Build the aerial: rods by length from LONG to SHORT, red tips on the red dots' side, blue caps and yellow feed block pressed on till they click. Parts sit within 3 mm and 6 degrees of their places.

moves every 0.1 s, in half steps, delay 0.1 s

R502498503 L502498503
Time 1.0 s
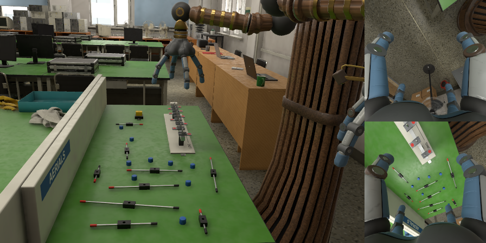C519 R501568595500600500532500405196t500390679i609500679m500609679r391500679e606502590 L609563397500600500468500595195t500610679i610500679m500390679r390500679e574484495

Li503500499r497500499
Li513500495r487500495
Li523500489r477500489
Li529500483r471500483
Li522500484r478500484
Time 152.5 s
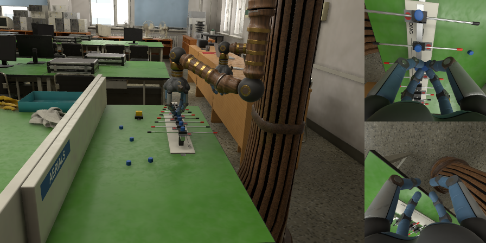C519 R570616761500600500511500401039t500471679i529500679m500529679r471500679e663532716 L499617643500600500443500418012t500515676i517500677m500484677r485499677e576571578

L505502623503508501500
L504506608503506501500
L503508590
L503514567
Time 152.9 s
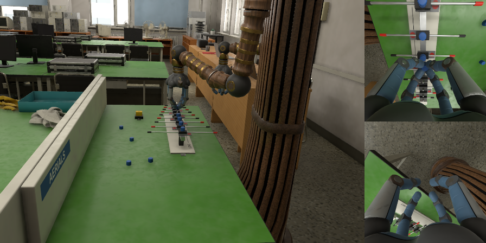C519 R570616761500600500511500401039t500471679i529500679m500529679r471500679e663532716 L500617667500600499439500421012t500515676i517500677m500484677r485499677e566570593

L504518544
L504516519
L502514503
L501510497
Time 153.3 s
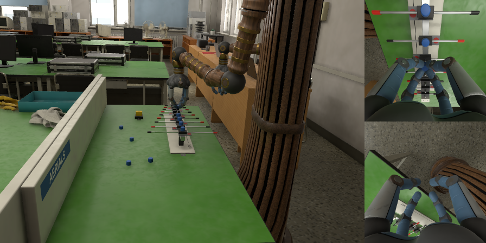C519 R570616761500600500511500401039t500471679i529500679m500529679r471500679e663532716 L500620681501600500438500422012t500515676i517500677m500484677r485499677e562568599

L501506497
hold
L501500497
hold
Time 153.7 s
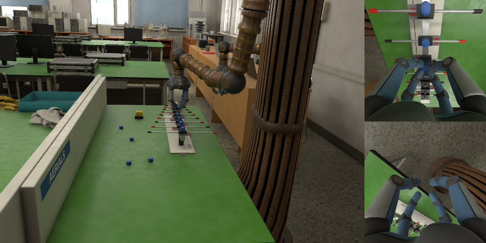C519 R570616761500600500511500401039t500471679i529500679m500529679r471500679e663532716 L500622681500600500438501422012t500515676i517500677m500484677r485499677e563568599

hold
hold
hold
L502498496
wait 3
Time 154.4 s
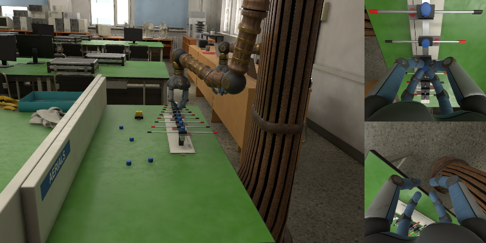C519 R570616761500600500511500401039t500471679i529500679m500529679r471500679e663532716 L501622681500600500438501422012t500515676i517500677m500484677r485499677e563569599

L501506497498502501500
L499512498
L499514498
L501512497
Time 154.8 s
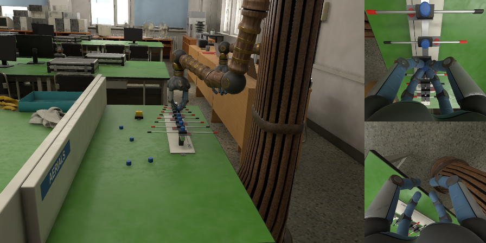C519 R570616761500600500511500401039t500471679i529500679m500529679r471500679e663532716 L500624680500600499437500422012t500515676i517500677m500484677r485499677e563569599

L501510497
L502510496
L502508496
hold
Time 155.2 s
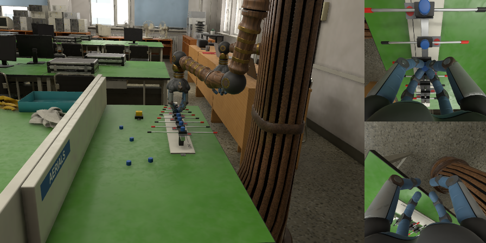C519 R570616761500600500511500401039t500471679i529500679m500529679r471500679e663532716 L500626681500600500437500422012t500515676i517499677m500484677r485499677e563569599

hold
L502502496t500472480i458500465m500543465r541502466
L502504496t500490494i484500491m500517491r516501491
L501504497t500501500i501500500m500499500r500499500
Lt500501500r499500500
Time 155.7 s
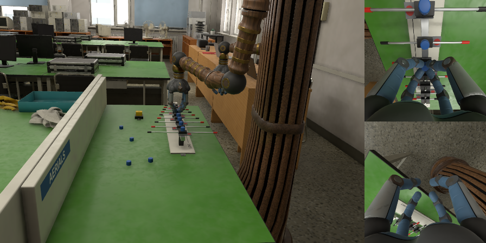C519 R570616761500600500511500401039t500471679i529500679m500529679r471500679e663532716 L500627681500600500437500422014t500516677i517499677m500483678r484499678e563569598

Lt500501499i501500499m500499499r499500499
L502496496t500501499i501500499m500499499r499500499
L502486496t500506500i505500500m500494500r493500500
L501472497t500510501i509500501m500490500r489501500
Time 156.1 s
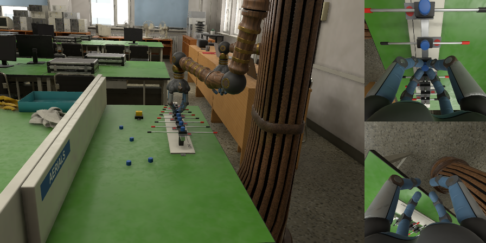C519 R570616761500600500511500401039t500471679i529500679m500529679r471500679e663532716 L500626680500600500437500422019t500519676i520499677m500480678r481499678e563569598

L495456487t500508502m500491501r490501501
L489444469t500505502m500495501r495501501
L475450436i503501501
L462466404
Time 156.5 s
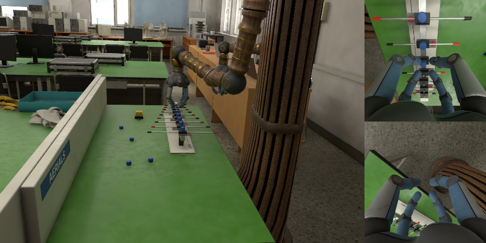C519 R570616761500600500511500401039t500471679i529500679m500529679r471500679e663532716 L499618678500600500437500422037t500528678i528499678m500471678r471500678e563569598

L456484385
L452496378
L451506376
L451512376
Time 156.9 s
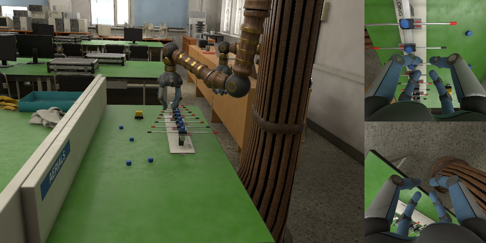C519 R570616761500600500511500401039t500471679i529500679m500529679r471500679e663532716 L490613655500600500437500422038t500529679i529500679m500471679r471500679e566570590

L452518378
L452522378
L450524379
L451526381
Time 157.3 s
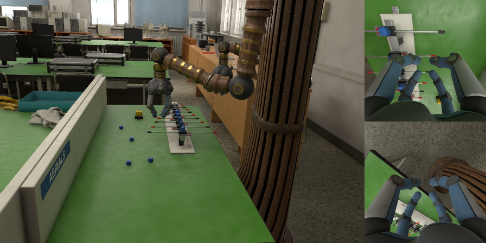C519 R570616761500600500511500401039t500471679i529500679m500529679r471500679e663532716 L477618625501600500437501422038t500529679i529500679m500471679r471500679e569571584

L453530380
L453532380
L453534380
L452536382
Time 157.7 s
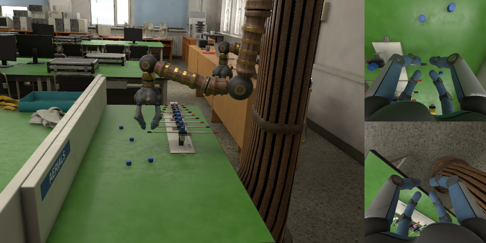C519 R570616761500600500511500401039t500471679i529500679m500529679r471500679e663532716 L468624602501600500437501422038t500529679i529500679m500471679r471500679e568571582

L453542384
L454546386
L457548396e459492509
L463548411e459492512
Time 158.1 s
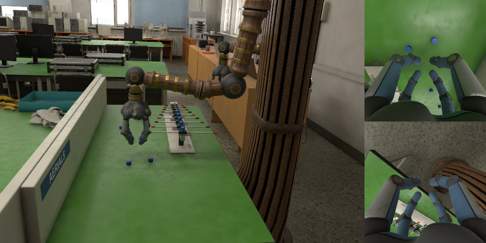C519 R570616761500600500511500401039t500471679i529500679m500529679r471500679e663532716 L456634574501600501437501422038t500529679i529500679m500471679r471500679e560570582

L473548437
L482544455
L492534477
L499524494
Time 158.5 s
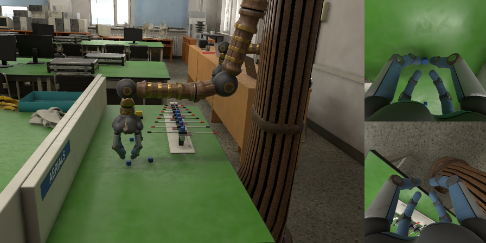C519 R570616761500600500511500401039t500471679i529500679m500529679r471500679e663532716 L451644561501600501437501422038t500529679i529500679m500471679r471500679e552568584

hold
L501502502
hold
hold
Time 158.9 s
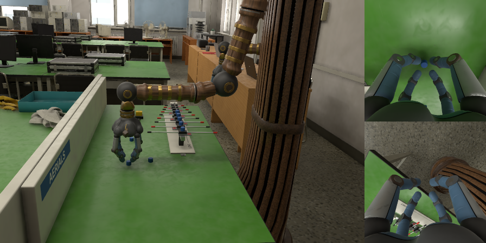C519 R570616761500600500511500401039t500471679i529500679m500529679r471500679e663532716 L451647561500600500437500422038t500529679i529500679m500471679r471500679e552568584

hold
hold
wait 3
L505516504t500494500i495500500m500505500r505500500
L507532508501498502500t500489500i489500500m500511500r511500500
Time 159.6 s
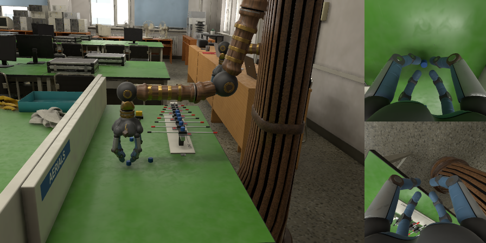C519 R570616761500600500511500401039t500471679i529500679m500529679r471500679e663532716 L450647561500600500437500422038t500529679i529500679m500471679r471500679e552568584

L506526506t500489500i488500500m500512500r512500500
L503510501t500495497i492500496m500508496r508500496
L502504499t500481489i473500483m500527483r527500483
Lt500470480i460500469m500540469r540500469
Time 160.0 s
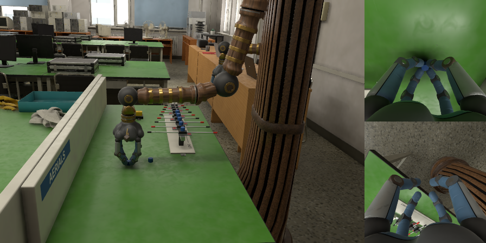C519 R570616761500600500511500401039t500471679i529500679m500529679r471500679e663532716 L451652563500600500438500422016t500518678i518500678m500482677r482500677e552568584

Lt500463471i450499455m500549456r549500456
L502496499t500463470i450499453m500550453r549500454
L504486500t500465472i452500456m500549456r547501457
L508472502t500469477i457500464m500543464r542501465
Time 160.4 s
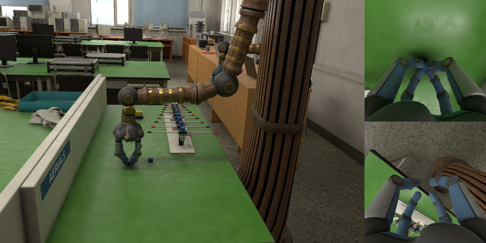C519 R570616761500600500511500401039t500471679i529500679m500529679r471500679e663532716 L451651563500600500438500422012t500515677i516500676m500483676r485500676e552568584

L520450511t500473481i462499471m500538471r537501472
L535434529
L546426557t500471479i460499468m500541468r540501468
L552426579t500468476i455500462m500545462r544501462
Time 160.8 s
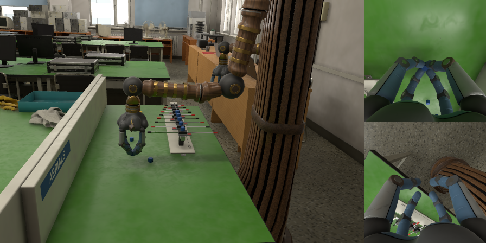C519 R570616761500600500511500401039t500471679i529500679m500529679r471500679e663532716 L456640567499600500438499421012t500515677i516500677m500483677r484500676e558569582

L551436598t500464471i451500455m500549455r548501456
L549446608t500463469i450499452m500551452r549500453
L547456616
L545464620
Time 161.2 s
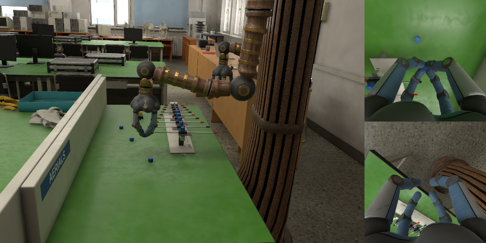C519 R570616761500600500511500401039t500471679i529500679m500529679r471500679e663532716 L467626589498600499438498421012t500515677i516500676m500483676r485500676e569571579

L543470620
L544474622
L544480622
L540482624
